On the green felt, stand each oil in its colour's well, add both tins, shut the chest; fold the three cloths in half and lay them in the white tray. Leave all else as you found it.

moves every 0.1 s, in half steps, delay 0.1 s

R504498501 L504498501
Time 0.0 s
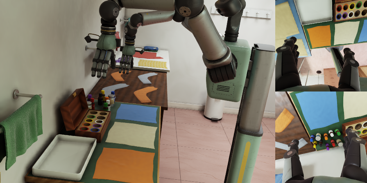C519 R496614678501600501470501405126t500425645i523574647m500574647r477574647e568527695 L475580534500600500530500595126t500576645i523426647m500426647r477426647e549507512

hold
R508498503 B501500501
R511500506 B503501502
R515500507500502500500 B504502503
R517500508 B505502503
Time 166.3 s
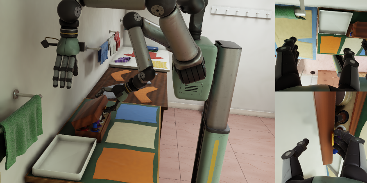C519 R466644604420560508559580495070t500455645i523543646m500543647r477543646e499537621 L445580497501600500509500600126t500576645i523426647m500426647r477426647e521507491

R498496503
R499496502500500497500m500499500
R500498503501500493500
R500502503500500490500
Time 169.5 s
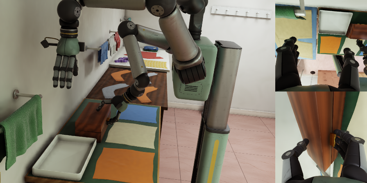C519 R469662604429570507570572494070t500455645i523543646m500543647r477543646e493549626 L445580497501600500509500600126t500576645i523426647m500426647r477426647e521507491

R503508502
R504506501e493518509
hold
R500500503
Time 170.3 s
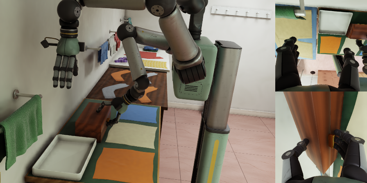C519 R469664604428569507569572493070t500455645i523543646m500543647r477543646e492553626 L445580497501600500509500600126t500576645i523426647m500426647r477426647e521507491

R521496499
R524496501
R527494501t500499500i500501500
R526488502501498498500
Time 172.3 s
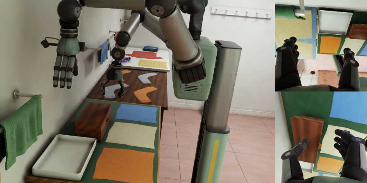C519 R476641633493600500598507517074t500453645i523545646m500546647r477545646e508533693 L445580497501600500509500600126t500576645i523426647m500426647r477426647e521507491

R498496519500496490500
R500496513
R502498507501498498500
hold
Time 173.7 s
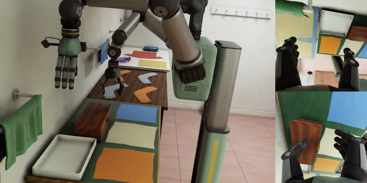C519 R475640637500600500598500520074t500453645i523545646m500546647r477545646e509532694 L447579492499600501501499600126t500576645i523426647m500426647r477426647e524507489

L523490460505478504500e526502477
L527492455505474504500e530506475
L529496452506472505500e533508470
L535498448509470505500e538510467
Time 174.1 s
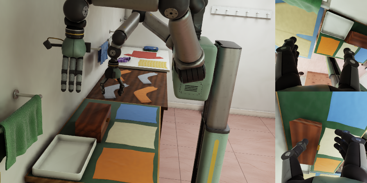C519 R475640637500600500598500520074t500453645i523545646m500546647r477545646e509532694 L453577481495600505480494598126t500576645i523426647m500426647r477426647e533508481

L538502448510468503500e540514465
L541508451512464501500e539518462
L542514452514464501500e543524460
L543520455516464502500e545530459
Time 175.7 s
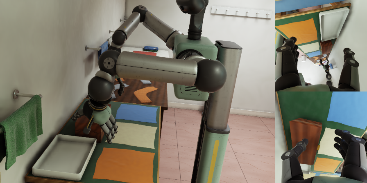C519 R475640636500600500598500520074t500453645i523545646m500546647r477545646e509532694 L470621484487579560405474515126t500576645i523426647m500426647r477426647e555559447

L472552640525490474500
L472538650521494473500e422580513
L479524655515498474500e412568523
L484510667511502473500e399552533
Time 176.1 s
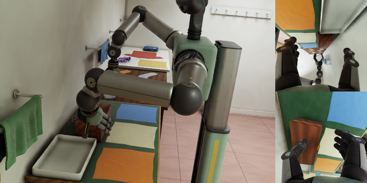C519 R475640637500600500598500520074t500453645i523545646m500546647r477545646e509533694 L464630511497571570401490507126t500576645i523426647m500426647r477426647e543573448

L494504665505504474500e400536541
L501494655499504479500e403522547
L514488652493506479500e402508555
L524486640489506481500e406490559
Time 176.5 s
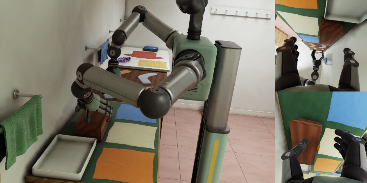C519 R475640637500600500598500520074t500453645i523545646m500546647r477545646e509532694 L464630551515569571401511511126t500576645i523426647m500426647r477426647e516582460

L529484629484506485500e409478566
L536486617480506487500e415466571
L540490602477504490500e422458571
L543492589474502495500e431448573
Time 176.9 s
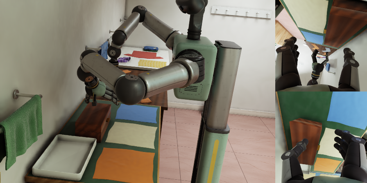C519 R475640637500600500598500520074t500453645i523545646m500546647r477545646e509532694 L470628574525575561403522513126t500576645i523426647m500426647r477426647e502577470

L544496574471500498500e440444575
L539502558472498501500e453436575
L536504545470496502500e461432571
L533506533471494505500e469436572
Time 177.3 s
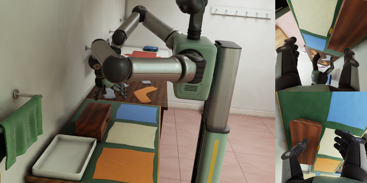C519 R475640637500600500598500520074t500453645i523545646m500546647r477545646e509532694 L478629589526586544403525507126t500576645i523426647m500426647r477426647e489565486

L528508522472494506500e479438567
L521510512473492509500e485436565
L518512503474492510500e492438559
L511510499476492512500e497444556
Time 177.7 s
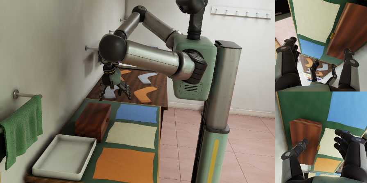C519 R475640637500600500598500520074t500453645i523545646m500546647r477545646e509532694 L483631593517596523402519495126t500576645i523426647m500426647r477426647e484547504

L508508493479490511500e502448552
L505506491481490511500e505454546
L501506488483492512500e505460542
L500504487484492511500e506466538
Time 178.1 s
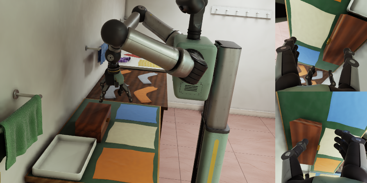C519 R475640637500600500598500520074t500453645i523545646m500546647r477545646e509532694 L484633591508599509401509486126t500576645i523426647m500426647r477426647e485536514

L500502487487492510500e508470532
L500502490491494508500e506478525
L499502492492496507500e504484518
L499500492494496505500
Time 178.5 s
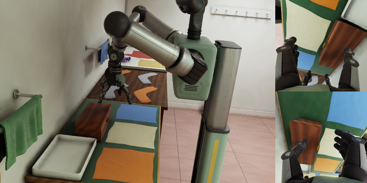C519 R475640637500600500598500520074t500453645i523545646m500546647r477545646e509532694 L483634589501600502402502481126t500576645i523426647m500426647r477426647e486531520

hold
L501498498
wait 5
L504498498
hold
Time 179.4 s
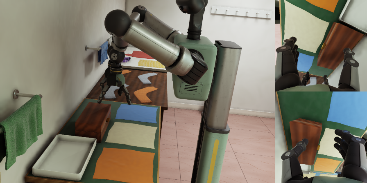C519 R475640637500600500598500520074t500453645i523545646m500546647r477545646e509532694 L483634588500600500402500480126t500576645i523426647m500426647r477426647e486530520

hold
L503498500
B496494492
B489482478
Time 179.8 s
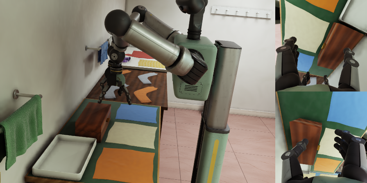C519 R476640637500600500598500520074t500453645i523545646m500546647r477545646e509532694 L483634588500600500402500480126t500576645i523426647m500426647r477426647e486530520

B482469463
B476460452
B471454444
B471454445
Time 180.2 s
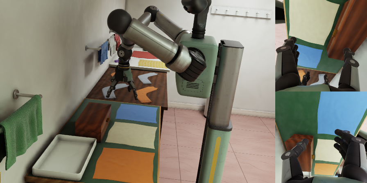C519 R496640669500600500600500505074t500453645i523545646m500546647r477545646e538532720 L497634620500600500400500495126t500576645i523426647m500426647r477426647e490530552

R501498493500500500500 B474459449
B479467458
B486478472
B495491489
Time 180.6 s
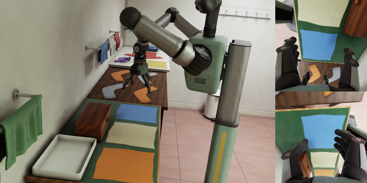C519 R518640692499600500600501493074t500453645i523545646m500546647r477545646e562532736 L512634643500600499400500507126t500576645i523426647m500426647r477426647e496530574

hold
hold
hold
hold
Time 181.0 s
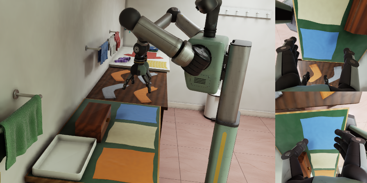C519 R517640692500600500600500493074t500453645i523545646m500546647r477545646e565533738 L511635644501600500400501507126t500576645i523426647m500426647r477426647e497530578

hold
hold
hold
hold
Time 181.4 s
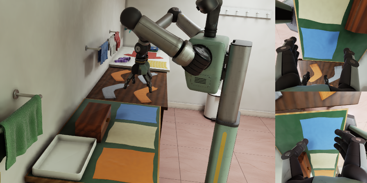C519 R519640694500600500600500492074t500453645i523545646m500546647r477545646e566532739 L513634645500600500400500508126t500576645i523426647m500426647r477426647e497530578

hold
R501500498t500501500i500498500m500498500r500498500 L503500500t500498500i500502500m500502500r500502500
R503502500t500505500i500494500m500495500r500494500 L503504500t500495500i500505500m500505500r500505500
R503506500t500508500i500491500m500491500r500491500 L503508500t500492500i500508500m500508500r500508500
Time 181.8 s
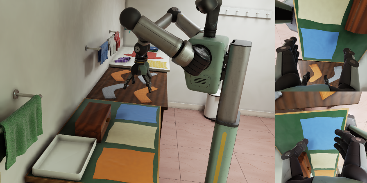C519 R518640693500600500600500492073t500454645i523544646m500545647r477545646e566533739 L512634644500600500400500508126t500575645i523427647m500427647r477427647e497530578

R503510500t500511500i500489500m500489500r500489500 L503510500t500490500i500510500m500510500r500510500
R501514498t500511500i500494500m500489500r500490500 L502516501t500490500i500511500m500511500r500511500
R501518498t500503499i500498500m500498500r500498500 L502522501t500491500i500511500m500511500r500511500
R503522500i500499500m500499500r500499500 L502526501t500493500i500511500m500511500r500511500
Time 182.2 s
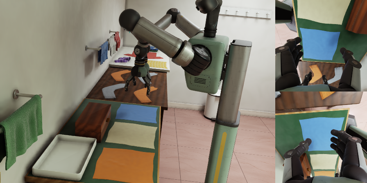C519 R518643693500600500600500493052t500464645i523535646m500533647r477533646e565534739 L512638645500600500400500508106t500563645i523440647m500440647r477440647e496532580

R502526501t500502500i500496500m500498500r500498500 L502530501t500494500i500511500m500511500r500511500
R502530501t500503500i500499500m500498500r500498500 L500536503t500494500i500511500m500511500r500511500
R503534500500502500500t500509499i500497500m500496500r500496500 L502542504t500493500i500511500m500511500r500511500
R503538500t500502500m500498500r500498500 L502544504t500492499i500511500m500511500r500511500
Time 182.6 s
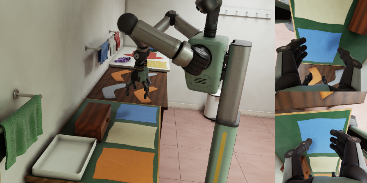C519 R518650694500600500600500492049t500466645i523533646m500532647r477532646e563538739 L512645646500600500400500508086t500557646i523453647m500453647r477453647e494537582

R502542501t500502500m500498500 L502548504500502500500t500491499i500512500m500512500r500512500
R502544501t500499501 L502552504t500490500i500512500m500512500r500512500e493532522
R503546502i500499500 L501554506t500490500i500505500m500505500r500505500e494532524
R502546501 L502554507502500501500t500490500i500505500m500505500r500505500
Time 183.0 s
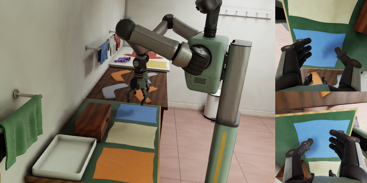C519 R519661694500600500600500492045t500468645i523531646m500530647r477531646e559546740 L512658647501600500400501509061t500546645i523467647m500467647r477467647e492545588

R502544501e491548511 L505552504t500490500
R503540500500502500500 L502546504t500490500
R503536500 L500540503t500497499i500503499m500503499r500503499
R502530501 L502536501t500490498i500507499m500507499r500507499
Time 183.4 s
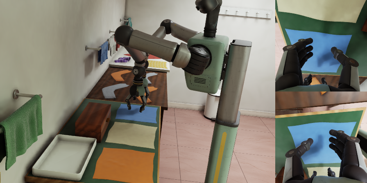C519 R519671695500600500600500491045t500468645i523531646m500530647r477531646e557554741 L512669649500600500400500509049t500536645i523469647m500469647r477469647e491553592

R502526501e498532506 L502532501t500498500i500500499m500500499r500500499
R500522500e499536507 L500528503500502500500t500498500i500499500m500499500r500499500
R503520500e498530503 L503524502t500500501i500497501m500497501r500497501
R503514500e497520500 L502516501502500501500
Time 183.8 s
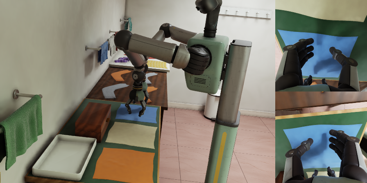C519 R519676695500600500600500491045t500468645i523531646m500530647r477531646e557559742 L512675649500600500400501509044t500533645i523471646m500471646r477471646e491557594

R501510498 L503512500i500499500m500499500r500499500
R501506498 L501508498
R501504498 L501504498
L501502498
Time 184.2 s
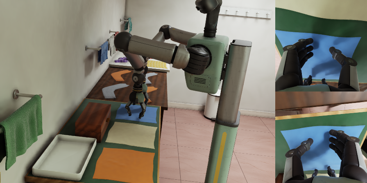C519 R519678695500600500600500491045t500468645i523531646m500530647r477531646e557562742 L512678650500600500400500509045t500533645i523470646m500470646r477470646e491560595

hold
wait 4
R501498496
hold
hold
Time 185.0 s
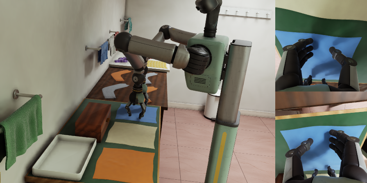C519 R519678695500600500600500491045t500468645i523531646m500530647r477531646e556562742 L513678650500600500400500509045t500533645i523470646m500470646r477470646e491560595

R501498498
hold
L501500498
R501500498 L501502498
R501504498 L501504498
R501508498 L501506498
R501508498 L501508498
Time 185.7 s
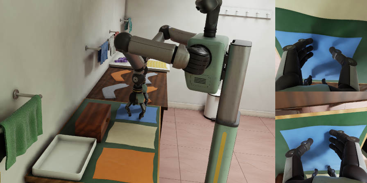C519 R519679695500600500600500491045t500468645i523531646m500530647r477531646e556563741 L512679650500600500400500509045t500533645i523470646m500470646r477470646e491561595

R501508498 L503508500
R501506498 L503508500
R501504498 L501506498
R501502498
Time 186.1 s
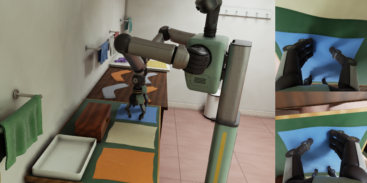C519 R519681695500600500600500491045t500468645i523531646m500530647r477531646e556564741 L513681650500600500400500509045t500533645i523470646m500470646r477470646e491562596

hold
Li500500501
Rm500501500 Lt500499500
hold
Rt500504499i500497500m500497500r500497500 Lt500496500i500503501m500503501r500503501
R501502498t500506499i500496500m500495500r500495500 Lt500495499i500505500m500504500r500504500
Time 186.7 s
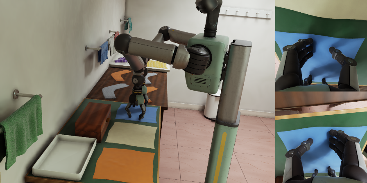C519 R519681695500600500600500491044t500468645i523531646m500530647r477530646e555564741 L513681650500600500400500509044t500532645i523470646m500470646r477470646e491562596

Rt500506500 Lt500494500m500505500r500505500
Rt500505500i500496500m500495500r500495500 Lt500495500i500505500m500505500r500505500
Rt500504500i500496500m500495500r500495500 Lt500495500i500505500m500505500r500505500
Rt500505500i500496500m500495500r500495500 Lt500495500m500505500r500505500
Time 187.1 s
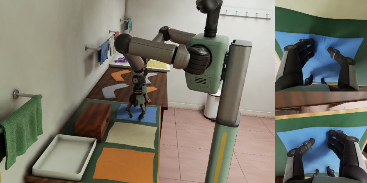C519 R519681695501600500600499491035t500474645i523528646m500526647r477525646e555564741 L513681650501600500400501509035t500527645i523472647m500474647r477474647e491562596

Rt500505500i500496500m500495500r500495500 Lt500495500i500505500m500505500r500505500
Rt500505500i500496500m500495500r500495500 Lt500495500i500505500m500505500r500505500
Rt500505500i500496500m500495500r500495500 Lt500495500i500505500m500505500r500505500
Rt500505500i500496500m500494500r500495500 Lt500495500i500505500m500505500r500505500
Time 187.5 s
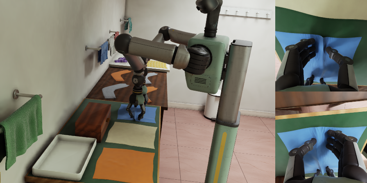C519 R519681695501600500600499491027t500478645i523525646m500523647r477520647e555564741 L513681650501600500400501509026t500522645i523475647m500478647r477478647e491562596

Rt500505500i500496500r500495500 Lt500495500i500505500m500506500r500506500
Rt500505500i500496500m500494500r500495500 Lt500495500i500505500r500506500
Rt500505500i500496500m500494499r500495500 Lt500495500i500505500m500506500r500506500
Rt500505500i500496500m500494499r500495500 Lt500495500i500505500m500506500r500506500
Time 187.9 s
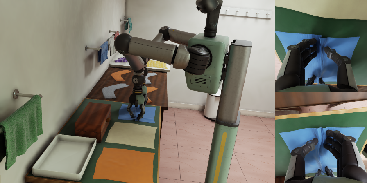C519 R519681695501600500600499491019t500483645i523521646m500520647r477514647e555564741 L513681650501600500400501509017t500516645i523479647m500482647r477483647e491562596

Rt500505500i500496500m500494500r500495500 Lt500495500i500505500m500506500r500506500
Rt500505500i500496500m500495500r500495500 Lt500495500i500505500m500506500r500507500
Rt500505500i500496500m500495500r500495500 Lt500495500i500505500m500507499r500507499
Rt500505500i500496500m500495500r500495500 Lt500495500i500505500m500507499r500507499
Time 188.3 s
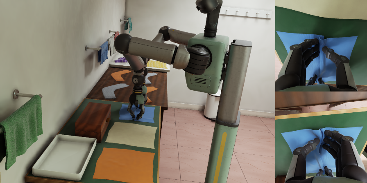C519 R519681695500600500600500491008t500488645i523517646m500513647r477509647e555564741 L513681650501600500400501510007t500511645i523484647m500486647r477488648e491562596

Rt500505500i500496501m500495500r500495500 Lt500495500i500505500m500502499r500507499
Rt500506500i500496501m500495500r500495500 Lt500494500i500506500r500506500
Rt500501500i500495501m500494500r500495500 Lt500494500i500506500r500505500
Rt500500499i500494499m500494499 Lt500494500i500501500r500505500
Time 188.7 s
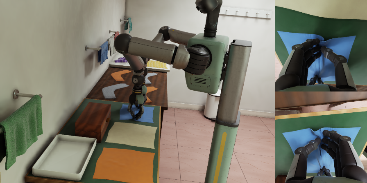C519 R518681695500600500600500491001t500491646i523513647m500510647r477504647e556564741 L513681650500600500400500509001t500507646i523488647m500489646r477495647e491562596

Ri500494499m500493499r500496499 Lt500495498i500503499m500503500r500503499
Ri500494499m500492499 Lt500489494i500507497m500507498r500506497
Ri500495500m500498499 Lt500484491i500511496m500510497r500509496
Ri500496500m500498499 Lt500484491m500510496r500508496
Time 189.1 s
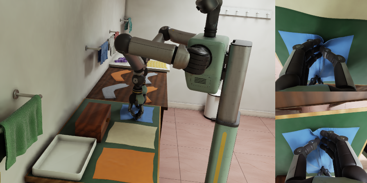C519 R519681695500600500600500491001t500488646i523506646m500507648r477501647e556564741 L513681650500600500400500509000t500503644i523491646m500490647r477498646e491562596

Ri500495500
Rt500504498i500499499m500496498 Lt500488493
Rt500510496i500497498m500493497r500495498
Rt500515493i500494497m500490496r500492496 Lm500511496
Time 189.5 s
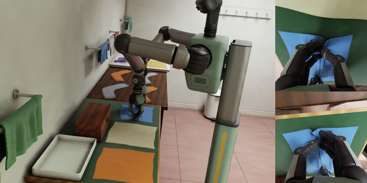C519 R519681695500600500600500491001t500489645i523503646m500507647r477501647e556564741 L512681650500600500400500509000t500500643i523499644m500489647r477502644e491562596

Rt500517492i500493497m500489496r500491496
hold
Rr500494497
hold
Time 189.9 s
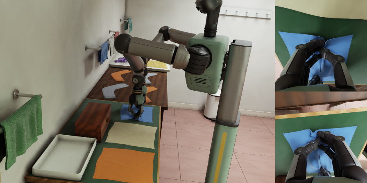C519 R519681695500600500600500491000t500491645i523497643m500508647r477498645e556564741 L512681650500600501400500509000t500500643i523499644m500488647r477503644e491562596

R502502501 L504502495
R502498501 L504500495
R502494501m500488495 L502496497
R500490500 L502490497
R501484498 L502484497
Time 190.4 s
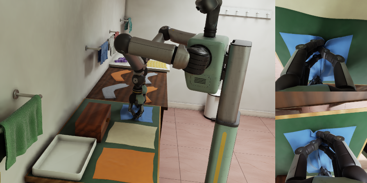C519 R519680695500600500600500491000t500495643i523497643m500508648r477496645e556564741 L513680650500600500400500509000t500499643i523499643m500488647r477504644e491562596

R502482497 L502482497
R503482500t500508496 L501482498
R503480500m500487495 L501480498
R501480498 L501480498
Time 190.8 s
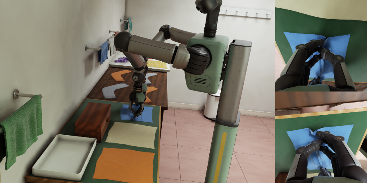C519 R519676695500600500600500491000t500498642i523497643m500509648r477493643e557561742 L513676650500600500400500509000t500499642i523499643m500487647r477505643e491559594

R501480498 L501482498e503484500
R501482498m500486494 L501482498
R501482498 L501482498t500496497i500498501m500510497r500496501
R501482498 L501484498t500498498i500497501m500509497r500495502
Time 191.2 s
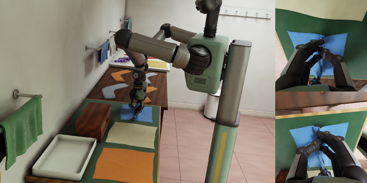C519 R519673695500600500600500491000t500498642i523497643m500509648r477493643e558560742 L513673650500600500400500509000t500499642i523499643m500487647r477505643e491556594

R501486498 L501486498t500502500i500495502m500506498r500494503
R501490498 L501490498t500503500i500495502m500505498r500495502
R501494498 L501494498m500504499
Lt500501500
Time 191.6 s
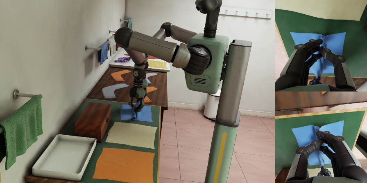C519 R519670695500600500600500491000t500498642i523497643m500509648r477493643e558558743 L513670650500600500400500509000t500503643i523494645m500489647r477499645e491554593

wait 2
Rt500503497i500504501m500490495r500504501 Lt500503501i500496501m500500499r500496501
Rt500486503i500519504m500507499r500522505 Lt500518503i500484502m500487501r500481503
Rt500466504i500533504m500525499r500535505 Lt500530502i500470501m500477500r500472502
Rt500461503i500535503m500531499r500544502 Lt500533501m500472500r500470501
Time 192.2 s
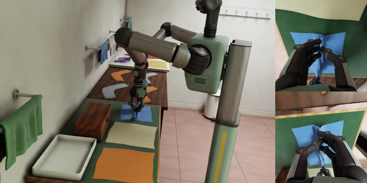C519 R519670695500600500600500491000t500496642i523501644m500510648r477498644e558558743 L513670650500600500400500509002t500508644i523489647m500487647r477493647e491554593

Rt500468502 Lt500527499i500480499m500479499r500480499
Rt500481500i500519499m500515499 Li500488499r500484499
Lr500490499
Rt500496499r500503500
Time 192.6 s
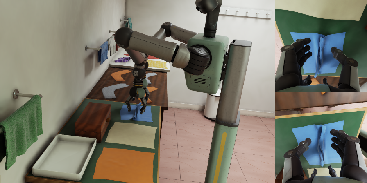C519 R519670695500600500600500491061t500460646i523535647m500539647r477539647e558558743 L513670650500600500400500509061t500539645i523462647m500460647r477464647e491554593

hold
hold
hold
L503500500
R501500498
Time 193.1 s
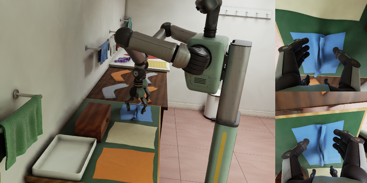C519 R519670695500600500600500491068t500456645i523542647m500542647r477542647e558558743 L513670650500600500400500509067t500543645i523458647m500459647r477458647e491554593

L504502498
R501502498
R500502497 L504502498
R498504499 L503502500
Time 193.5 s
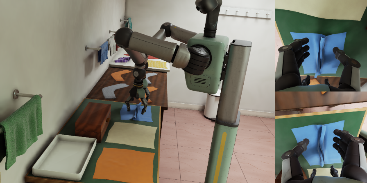C519 R519671695500600500600500491068t500456645i523542647m500542647r477542647e558558743 L513671650500600500400500509067t500543645i523458647m500459647r477458647e491554594

L503504500
R500504500 L504504498
R498504499 L506504499
R498504499 L506504499
